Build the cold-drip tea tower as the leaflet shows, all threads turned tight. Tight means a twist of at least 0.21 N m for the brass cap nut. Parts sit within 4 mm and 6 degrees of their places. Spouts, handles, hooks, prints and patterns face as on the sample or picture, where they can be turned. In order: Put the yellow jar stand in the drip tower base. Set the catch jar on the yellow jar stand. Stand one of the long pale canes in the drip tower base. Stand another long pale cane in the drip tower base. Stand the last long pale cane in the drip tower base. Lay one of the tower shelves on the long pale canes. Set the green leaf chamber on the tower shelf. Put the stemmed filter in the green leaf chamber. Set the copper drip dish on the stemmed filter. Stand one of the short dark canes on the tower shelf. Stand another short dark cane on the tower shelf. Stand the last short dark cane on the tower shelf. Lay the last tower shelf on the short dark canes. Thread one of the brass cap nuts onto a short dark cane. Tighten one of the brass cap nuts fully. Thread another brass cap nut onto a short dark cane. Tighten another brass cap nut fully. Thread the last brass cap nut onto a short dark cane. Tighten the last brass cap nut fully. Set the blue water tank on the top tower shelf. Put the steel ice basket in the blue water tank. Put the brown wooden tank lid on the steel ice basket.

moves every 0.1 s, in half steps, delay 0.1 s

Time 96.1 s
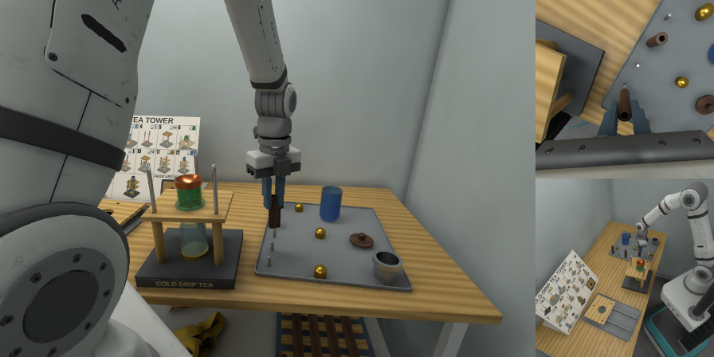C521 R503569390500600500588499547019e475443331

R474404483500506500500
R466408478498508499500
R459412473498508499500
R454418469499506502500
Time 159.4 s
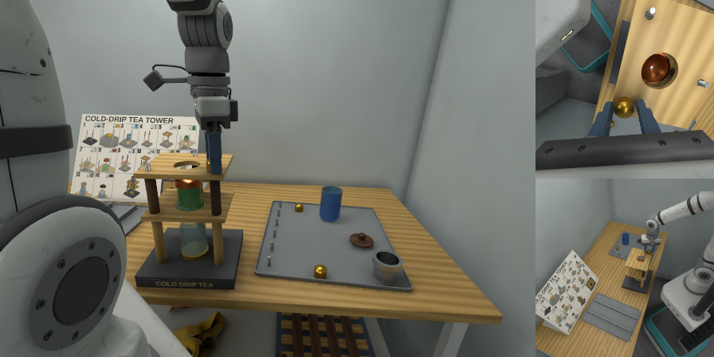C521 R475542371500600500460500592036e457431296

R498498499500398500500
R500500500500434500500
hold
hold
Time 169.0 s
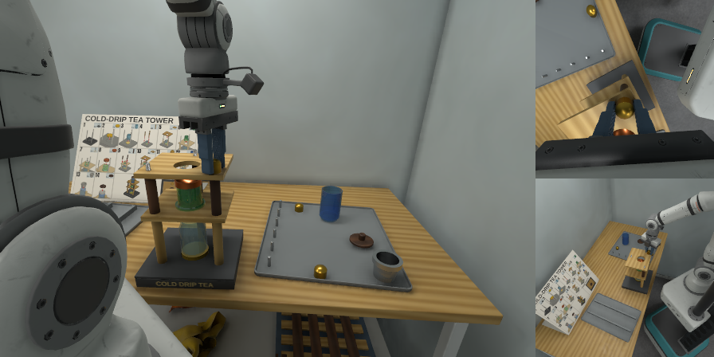C521 R475543371500600499453500412027e457431296

R500500500500534500500
hold
hold
R500498500500502500500
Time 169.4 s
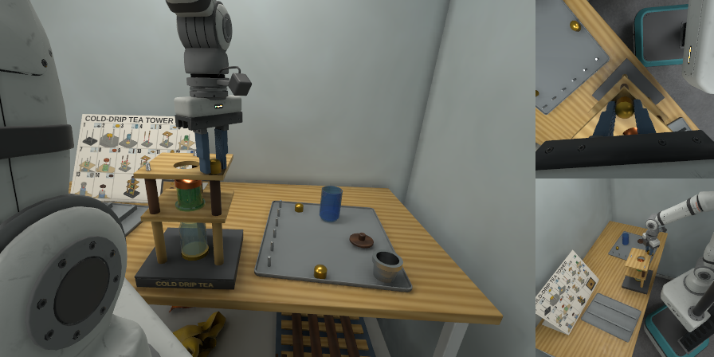C521 R474543371500600499433500426027e457431296

hold
R500498500500502500513
hold
hold
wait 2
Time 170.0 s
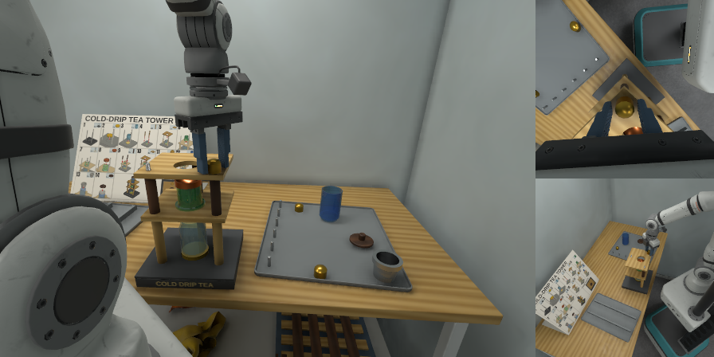C521 R474542371500600499432500427040e457431296

hold
R501492498
R501476498
R503460503500498500500
R506454511500494500500
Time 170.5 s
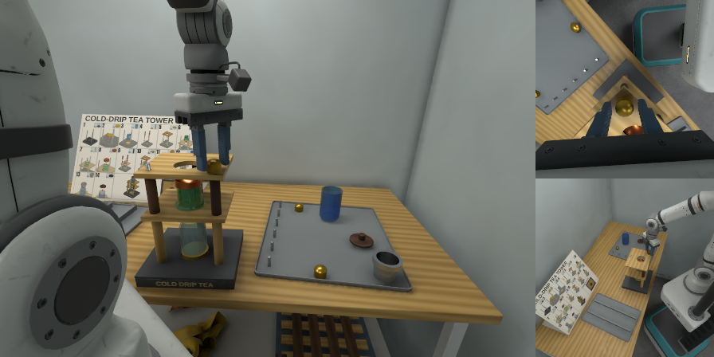C521 R475540371500600499432500427040e457431294

R519466527500486500500
R534488548500476500500
R544510563500464500504
R548526569500450500500
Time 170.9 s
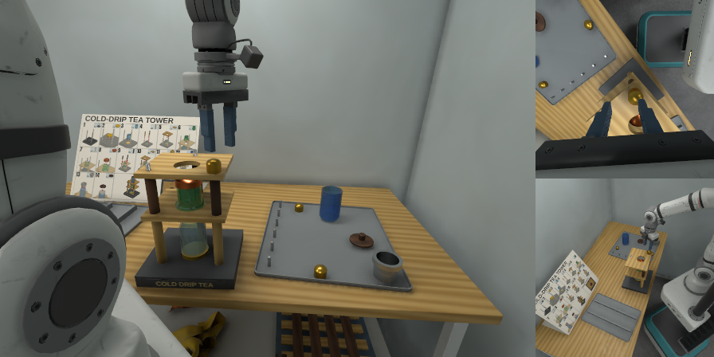C521 R480533378500600500443500418040e459432301

R549534567500442500500
R547538566500440500500
R547542566502438501500
R546544564502438501500
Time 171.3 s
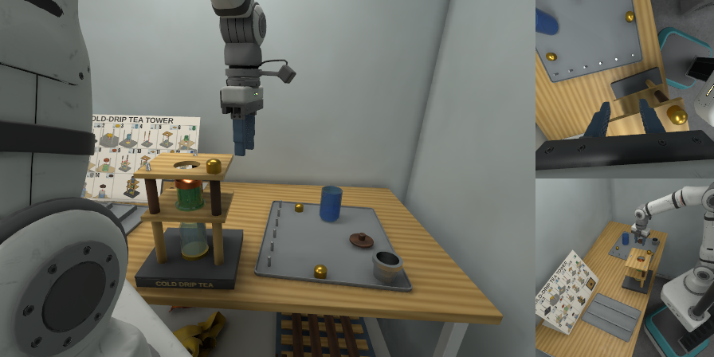C521 R489540391500600499477499403044e464435315

R546546564501438498500
R544546563501438498500
R544548563500438500500
R544550561502438501500
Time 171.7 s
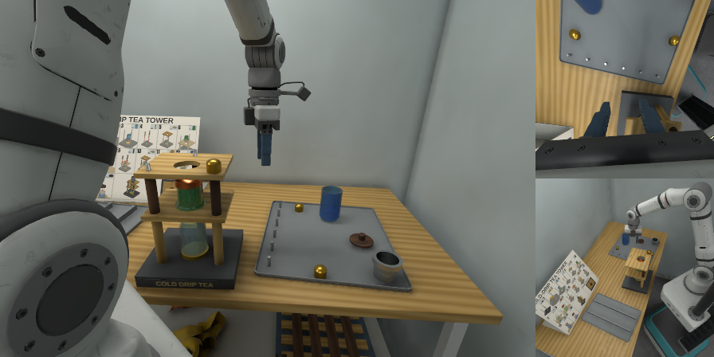C521 R500551407500600499529499404044e473445335

R543552560502438501500
R541550558501436498500
R541552558501436498500
R541554558502438501500
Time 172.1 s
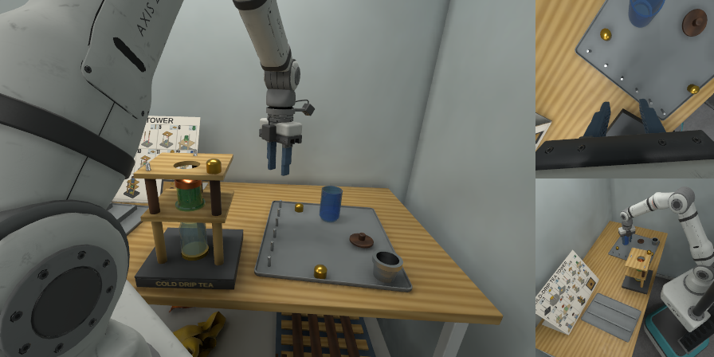C521 R510563420500600499570499428044e480456349

R541556558502438501500
R540558557501438498500
R539560554501438498500
R537560552500440500500
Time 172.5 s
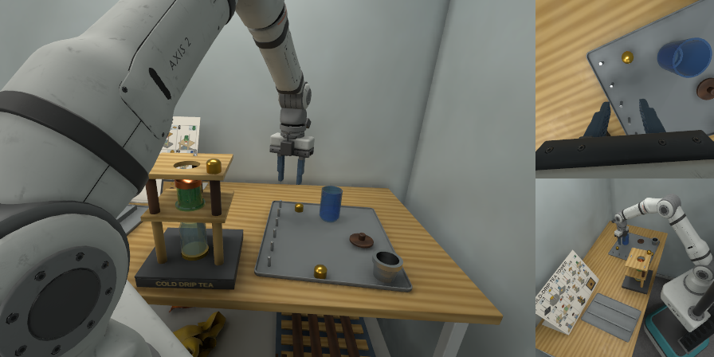C521 R518574430500600499592500462044e485467358

R535560546502444501500
R527556539503452499500
R519546527501464498500
R509534515500476500500
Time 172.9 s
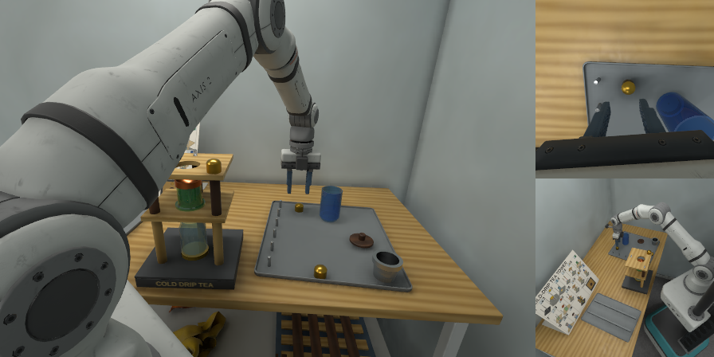C521 R525587440500600499600500503044e491482367

R504520506500488500500
R502506501
hold
hold
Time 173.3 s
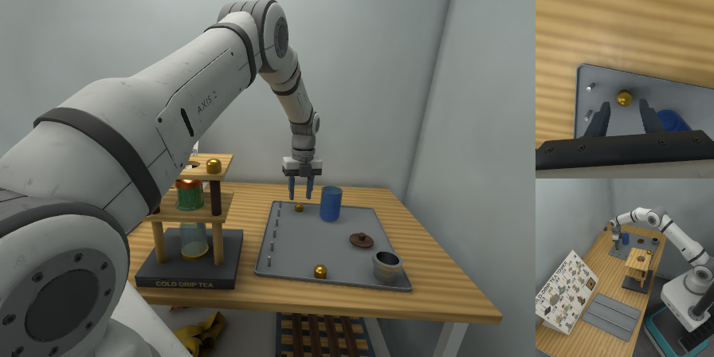C521 R527592442500600499599500514044e492487369

hold
R498512499502498501500
R498524499
R500532500
R500534500
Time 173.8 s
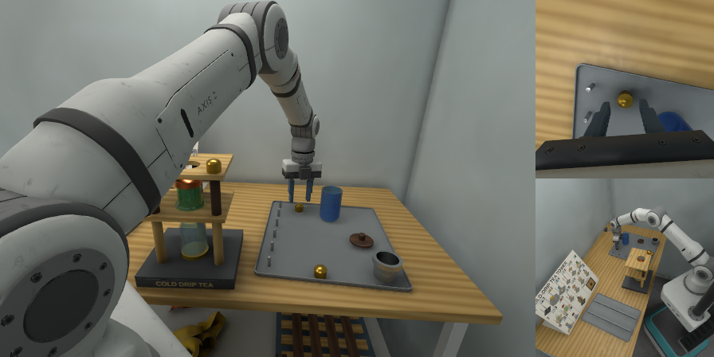C521 R527595442500600500599500515044e493489370

R500528500
R500520500
R500510500
hold
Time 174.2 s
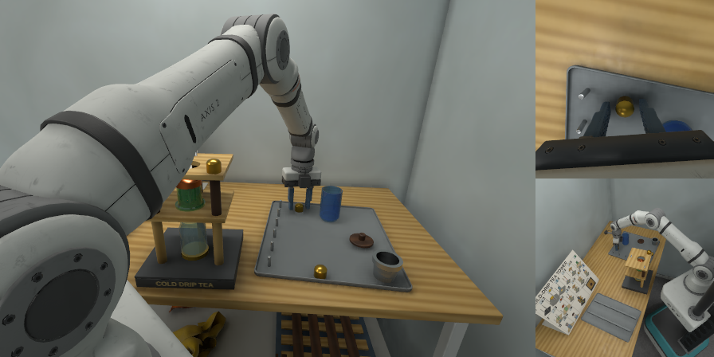C521 R527601442500600500599500515044e493492371

hold
R500498500500500500460
R500498500500500500460
R500500500500500500460
R501500498500500500462
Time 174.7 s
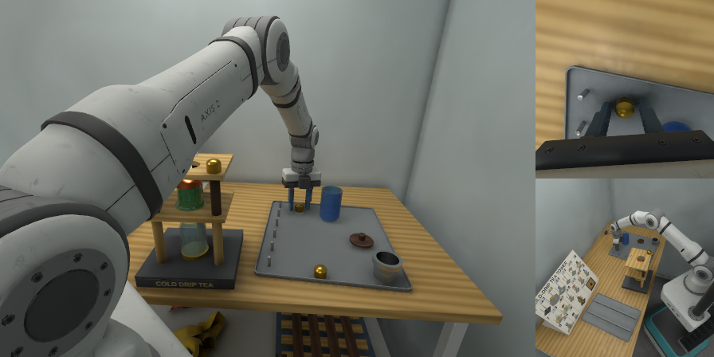C521 R527601443500600500599500515038e493492371

hold
hold
R500496500
R498482499
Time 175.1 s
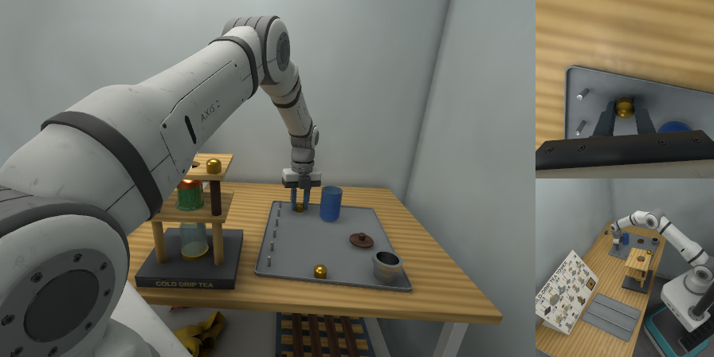C521 R527601442500600500599500515027e493492371

R496466499500498500500
R488448493500492500500
R480436485500486500500
R470432477500474500500
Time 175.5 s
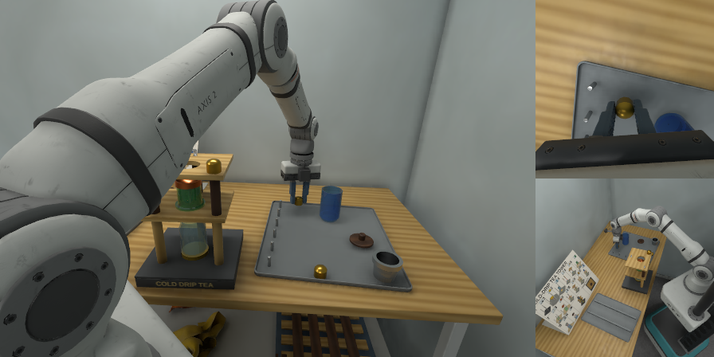C521 R524591441500600500598500520027e491484368

R466436473500464500500
R461442474500452500500
R457444472500444500500
R456446469500442500500
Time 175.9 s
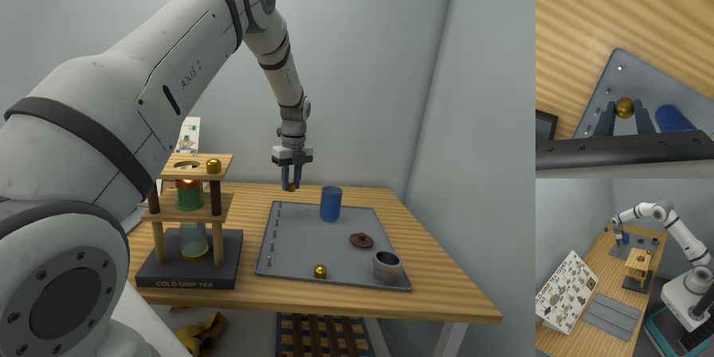C521 R517579436500600500588500547027e487474363

R455446467500440500500
R455448467498440499500
R453448466498440499500
R453450466499440502500
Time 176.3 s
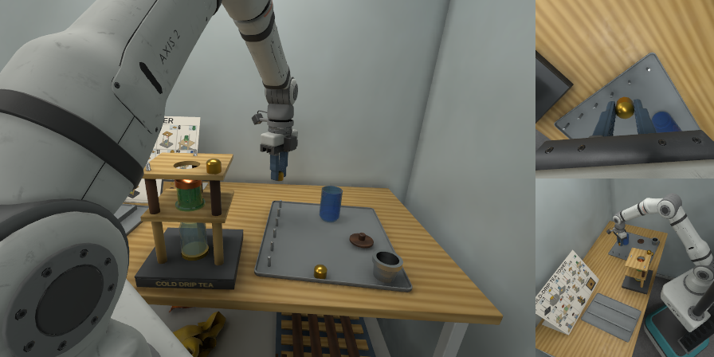C521 R508568429500600500559500581027e480462355

R453452466499438502500
R453452466500438500500
R451452465500440500500
R450454465500440500500
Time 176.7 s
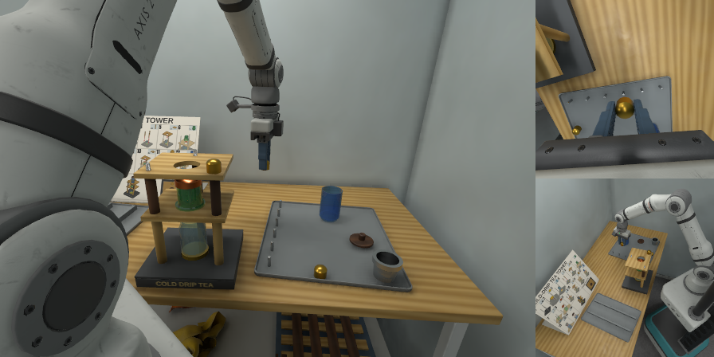C521 R497558422500600500516500599027e474452346

R451454465498440499500
R450454465498440499500
R450456465499440502500
R450456465499438502500
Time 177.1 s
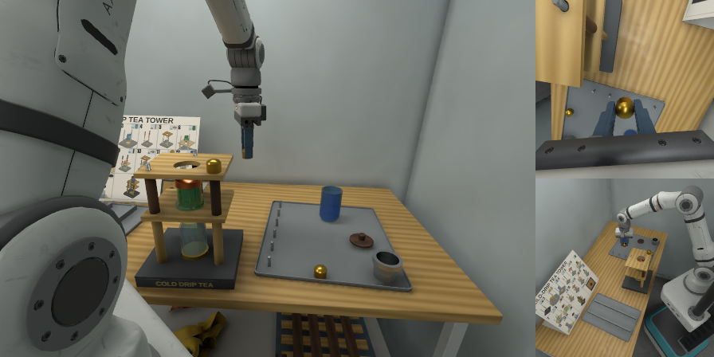C521 R485547413500600500466500594027e466443334

R450456465500438500500
R448458464500440500500
R448458462500440500500
R448460462499442502500
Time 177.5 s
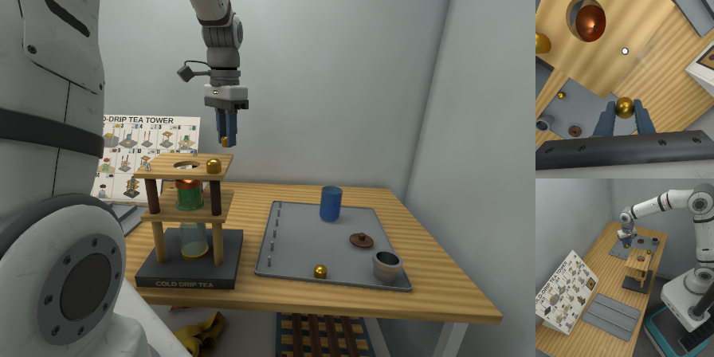C521 R475538407500600500431500573027e462439326

R448460464499444502500
R451464465500452500500
R456472469500462500500
R467482476500474500500
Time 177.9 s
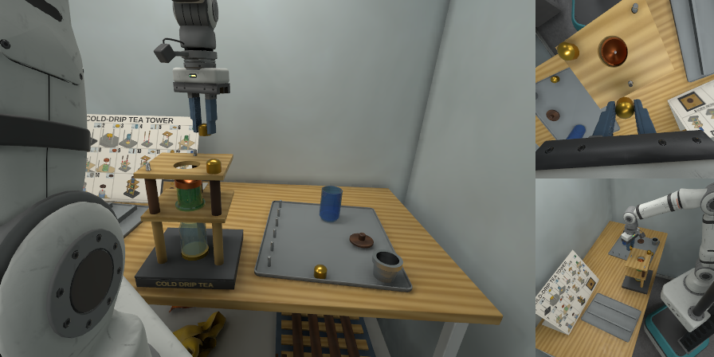C521 R464530399500600500409500541027e457435315

R478492485498484499500
R489498491
hold
hold
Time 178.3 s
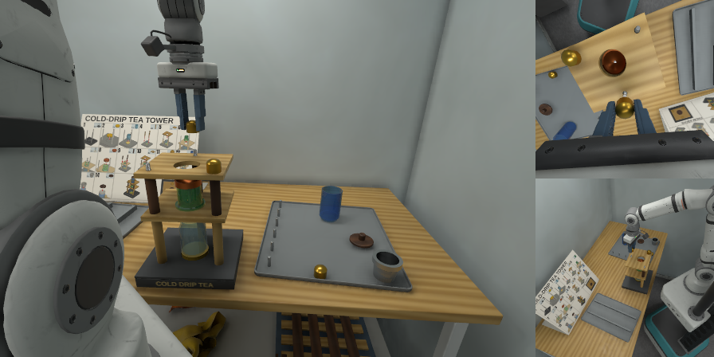C521 R460529396501600499405501531027e456434311

hold
R501512503
R499526502
R500536500
R500538500
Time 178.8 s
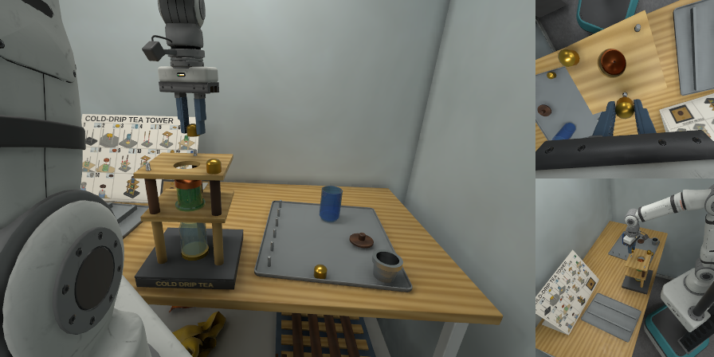C521 R460532396501600499405501532027e456434312

R500534500
R500526500
R500520500
R500518500
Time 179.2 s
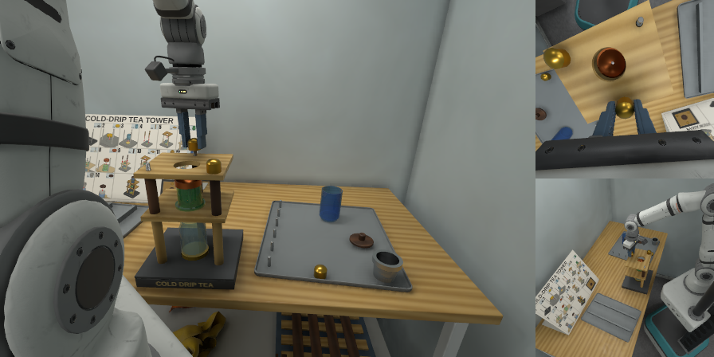C521 R460539396501600499405501532027e456435315

R500510500
hold
hold
R500504500500546500500
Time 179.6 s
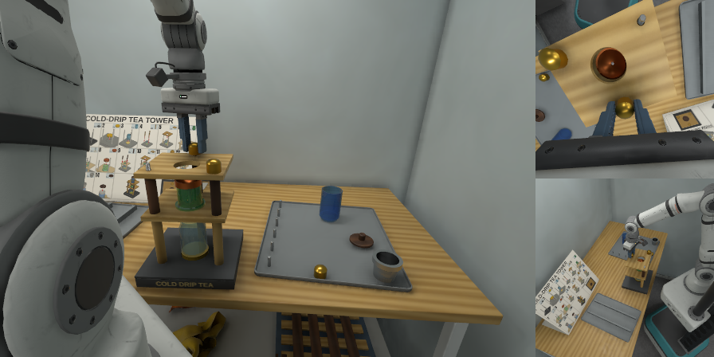C521 R460541396501600499405501532027e456435316

R500504500500592500500
R500504500500610500500
R500504500500610500500
R500504500500610500500
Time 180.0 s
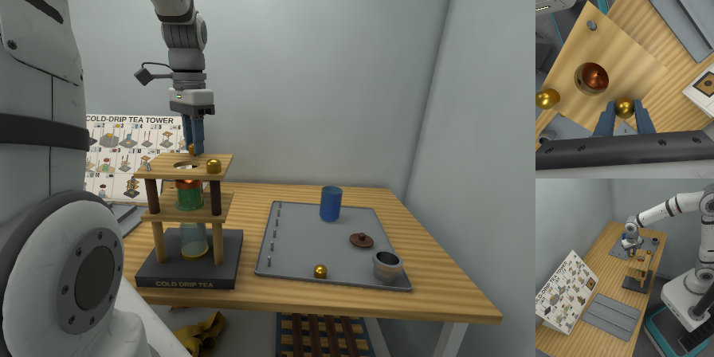C521 R460541396500600499442501582027e456435316

R499504502500612500500
R500504500500612500500
R500504500501612498500
R500504500501612498500
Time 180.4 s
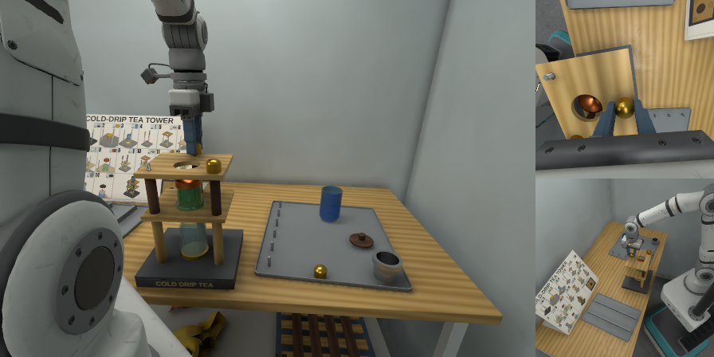C521 R460541396500600499520501598027e456435316

R500504500500612500500
R500504500500612500500
R502502501500612500500
R502502501500612500500
